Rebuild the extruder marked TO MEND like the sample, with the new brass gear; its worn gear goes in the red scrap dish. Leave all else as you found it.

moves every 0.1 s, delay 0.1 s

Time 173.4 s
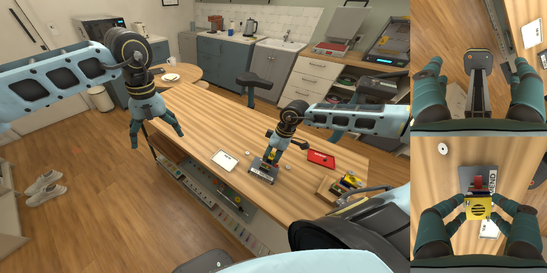C545 R569621340500600499444499417042t519470631i519529631m481529631r481471631e613538284 L463574324500600500593500535112t519566631i519434631m481434631r481566631e411531269

hold
R499499498
hold
hold
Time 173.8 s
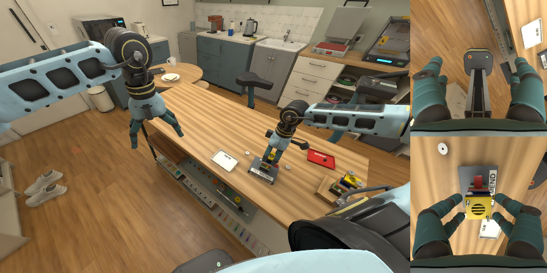C545 R569621340500600499444499417051t519466631i519534631m481533631r481467630e613538284 L463574324500600500593500535112t519566631i519434631m481434631r481566631e411531269

hold
R500494498
R500483498
R502471499500499500500t500510500i500489500m500490500r500510500
R505461499500496500500t500503500i500495500m500495500r500505500
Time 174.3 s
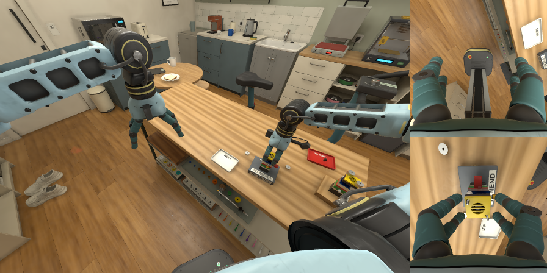C545 R569618339500600499444499417051t519467631i519534631m481533631r481467631e613536282 L463574324500600500593500536112t519566631i519434631m481434631r481566631e411531269

R510464499500491500500t500503500
R516476500500486500500t500505500i500495500m500495500r500504500
R522494500500481500500t500504500
R526510501500478500500t500504500
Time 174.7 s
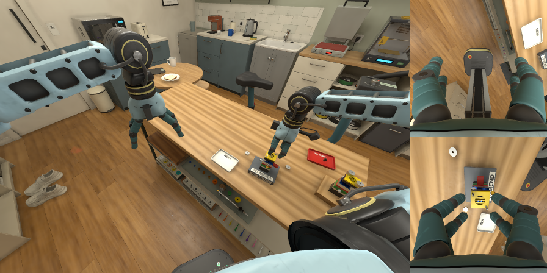C545 R573609340500600499453499412037t519474631i519527631m481526631r481473631e613530279 L463574324500600500593500536112t519566631i519434631m481434631r481566631e411531269

R528524501501476500500t500503499i500495499m500495499r500505499
R529533501501475500500t500499500i500500501m500500501r500499500
R529541501501474500500t500503499i500495499m500495499r500504499
R529546501501474499500t500499501i500501501m500501501r500499501
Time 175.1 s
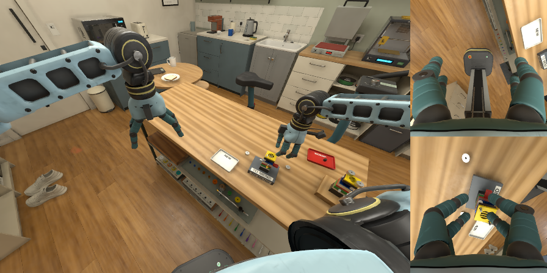C545 R582616341499600499477499403031t519476630i519523631m481523631r481476630e613532278 L463574324500600500593500535112t519566631i519434631m481434631r481566631e411531269

R528551501501475499500t500503500i500495499m500496499r500504500
R528554501501475499500t500499501i500502500m500502500r500499501
R525552500501478499500i500502500m500502500
R520545499501482499500
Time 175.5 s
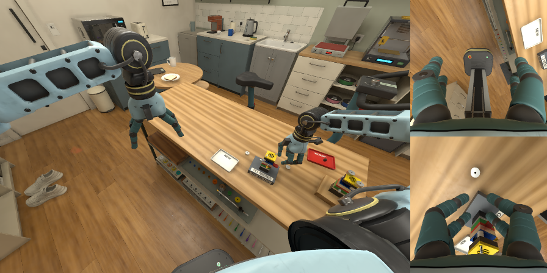C545 R591633342499600499505499400028t519477631i519521631m481521631r481478631e614539281 L463574324500600500593500535112t519566631i519434631m481434631r481566631e411531269

R513532499501488499500
R506518499
hold
hold
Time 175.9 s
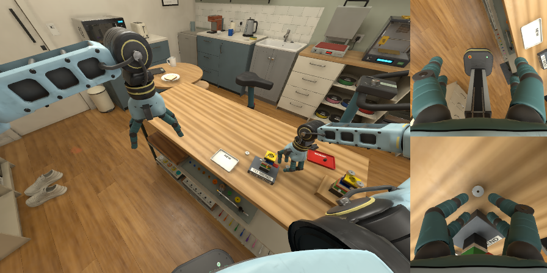C545 R595643342500600500518500402030t519476631i519523631m481523631r481477631e615544282 L463574324500600500593500535112t519566631i519434631m481434631r481566631e411531269

hold
hold
R500505499
R501510499500500501500
R501513499
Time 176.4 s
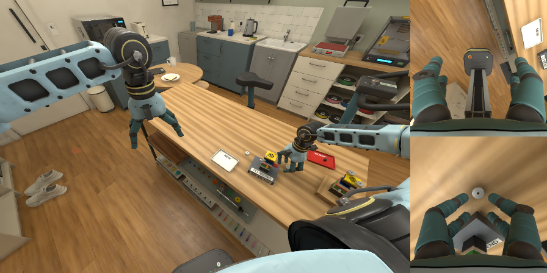C545 R595644342500600500519500402030t519476631i519523631m481523631r481477631e615545282 L463574324500600500593500535112t519566631i519434631m481434631r481566631e411531269

R500512499
R500508499
hold
hold
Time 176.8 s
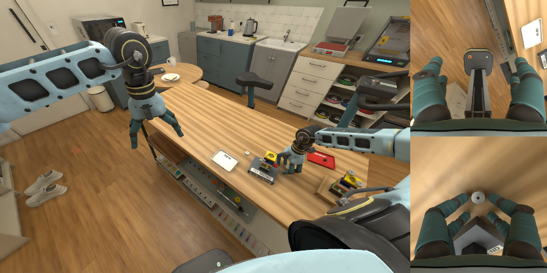C545 R596648342499600500519500402031t519476631i519523631m481523631r481477631e615548283 L463574324500600500593500535112t519566631i519434631m481434631r481566631e411531269

Rt500505500i500496500m500496500r500505500
hold
Rt500505500i500496500m500496500r500505500
Rt500505500i500496500m500496500r500505500
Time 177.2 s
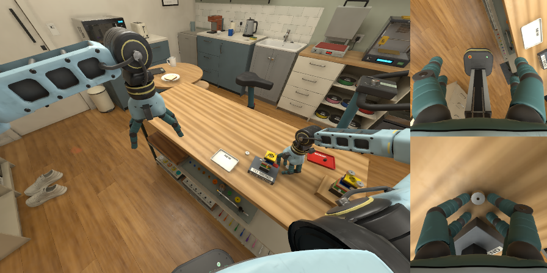C545 R596648342499600500519500402023t519480631i519520631m481520631r481481631e615548283 L463574324500600500593500536112t519566631i519434631m481434631r481566631e411531269

Rt500502500i500498500m500499500r500502500
Rt500505498i500493498m500494498r500507498
Rt500507497i500488496m500489496r500511496
Rt500508497i500487495m500488496r500512495
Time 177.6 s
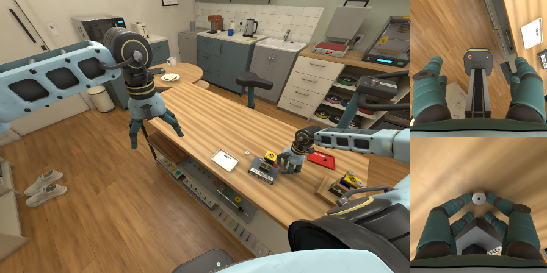C545 R596648342499600500519500402018t519484631i519518631m481516630r481486630e615548283 L463574324500600500593500535112t519566631i519434631m481434631r481566631e411531269

R500497499t500508497i500486495m500491497
R500489499
R499478499r500503499
R497462498
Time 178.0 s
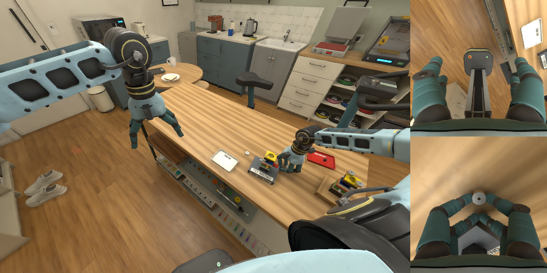C545 R596647342499600500519500402017t519484630i519517631m481507627r481494627e615546282 L463574324500600500593500535112t519566631i519434631m481434631r481566631e411531269

R495449498
R489441497
R481438497
R470441496
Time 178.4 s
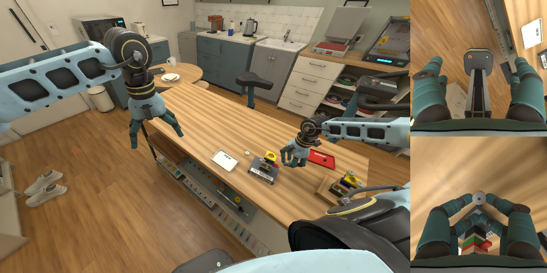C545 R594631342500600501519501402017t519484630i519517631m481507627r481494627e614535279 L463574324500600500593500535112t519566631i519434631m481434631r481566631e411531269

R461446495
R452457494
R449468494
R454482495
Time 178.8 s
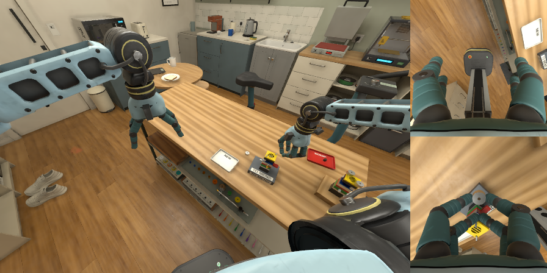C545 R581615341500600501519501402017t519484630i519517631m481507627r481494627e613530278 L463574324500600500593500535112t519566631i519434631m481434631r481566631e411531269

R465492496
R479497497
R489499497
hold
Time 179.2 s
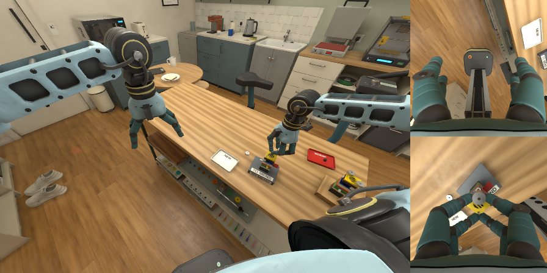C545 R571612340500600500519500402017t519484630i519517631m481507627r481494627e613534280 L463574324500600500593500535112t519566631i519434631m481434631r481566631e411531269

R498499498
hold
hold
R499501499
R499503500500500499500
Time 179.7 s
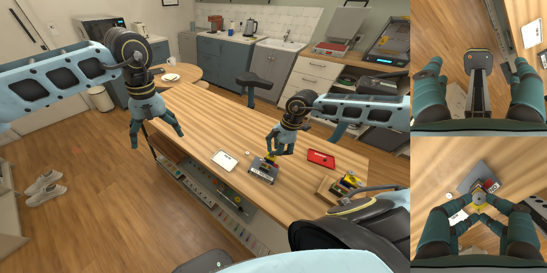C545 R570612340499600500519500402017t519484630i519517631m481507627r481494627e613534280 L463574324500600500593500535112t519566631i519434631m481434631r481566631e411531269

R499505500
R499506499
R500506498
R500506498
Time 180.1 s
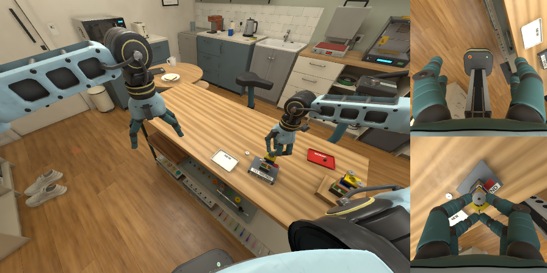C545 R570614340500600500519500402017t519484630i519517631m481507627r481494627e613535281 L463574324500600500593500535112t519566631i519434631m481434631r481566631e411531269

R500506498
R499506499
R499504499
hold
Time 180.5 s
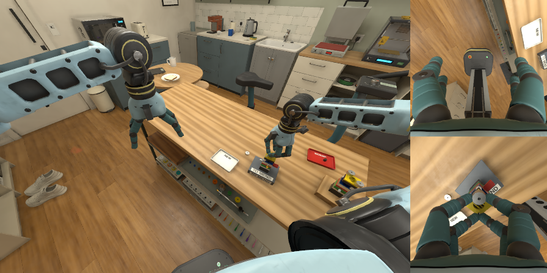C545 R570616340500600500519500402017t519484630i519517631m481507627r481494627e613537282 L463574324500600500593500536112t519566631i519434631m481434631r481566631e411531269

Rt500506498i500488496m500499500r500501500
Rt500505499i500489497m500501501r500499501
R500499499t500502500i500493498m500504502r500495502
hold
Ri500494498m500504501e501505500
Re504514499
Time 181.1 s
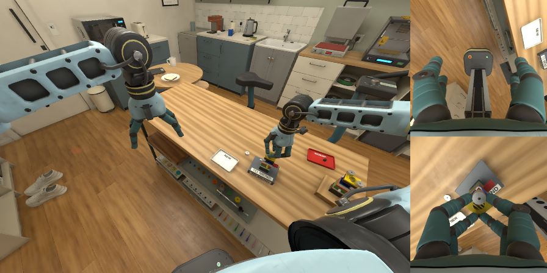C545 R570616340500600500519500402018t519484631i519518631m481511629r481490629e613537282 L463574324500600500593500535112t519566631i519434631m481434631r481566631e411531269

Re506522498
Ri500493498e506525498
Rt500504499i500492498m500499500r500501500e506524497
Ri500490497m500497499r500502499e504522499
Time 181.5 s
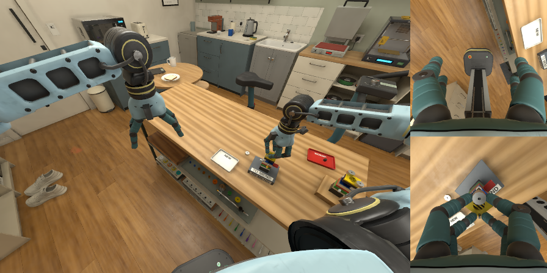C545 R570616340500600500519500402018t519484631i519518631m481513629r481489629e615543281 L463574324500600500593500535112t519566631i519434631m481434631r481566631e411531269

Rt500505499r500503499
Re502514500
Ri500491497r500501500
Rt500503498i500492497m500501500r500499500
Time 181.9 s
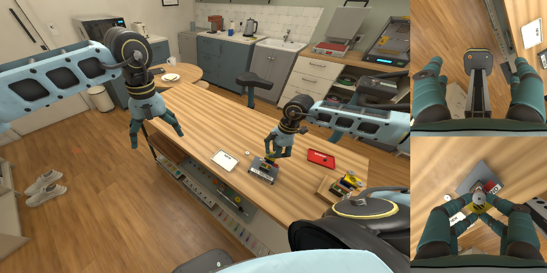C545 R570616340500600500519500402017t519484631i519518631m481510629r481492628e616547280 L463574324500600500593500535112t519566631i519434631m481434631r481566631e411531269

Rt500503499i500493498m500502501r500498501
Rt500502499i500494498m500503501r500497501
Rt500504499i500492497m500501500r500499500
Rt500505498i500490496m500498499r500502499
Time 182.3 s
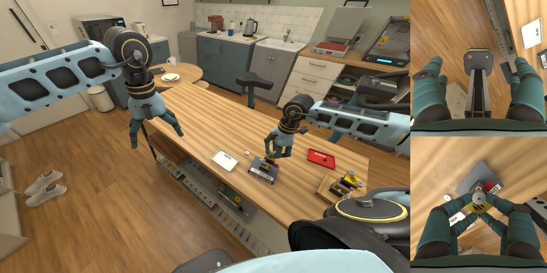C545 R570616340500600500519500402019t519484631i519519631m481510629r481491628e616548280 L463574324500600500593500535112t519566631i519434631m481434631r481566631e411531269

Rt500504499i500492498
Rt500501500i500498500m500499500r500501500
Rt500499500i500501500m500502501r500498501
Rt500496500i500503500m500505501r500495501
Rt500494500i500505500m500507501r500493501
Rt500494500i500507500m500509501r500489501
R499499499i500503500m500508501r500490501
Rm500506501
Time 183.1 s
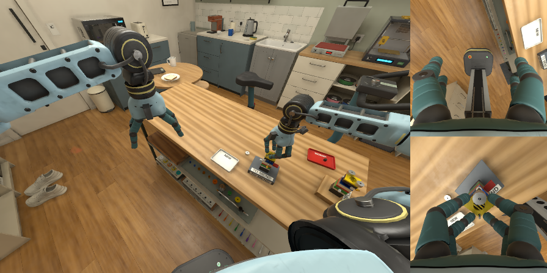C545 R570616340500600500519500402031t519477631i519524631m481518630r481483630e616548280 L463574324500600500593500535112t519566631i519434631m481434631r481566631e411531269

Ri500499500m500504501r500496501
hold
R500498499
R500490499r500499500
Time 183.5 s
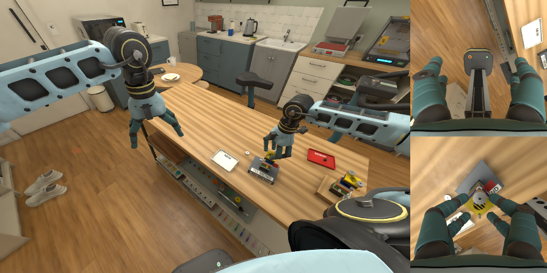C545 R570616340500600500519500402031t519476631i519524631m481523631r481477631e616548280 L463574324500600500593500535112t519566631i519434631m481434631r481566631e411531269

R499482500
R494478504
R489481511
R481494522
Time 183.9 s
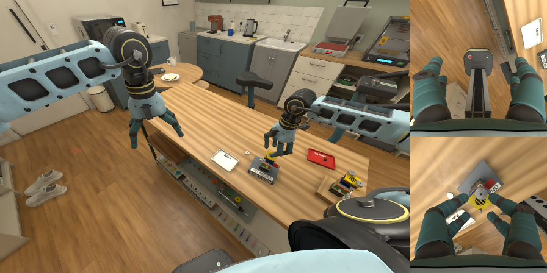C545 R569611342500600500519500402031t519476631i519524631m481523631r481477631e616549282 L463574324500600500593500535112t519566631i519434631m481434631r481566631e411531269

R474509531501500500500
R469524536
R468536537
R469544535
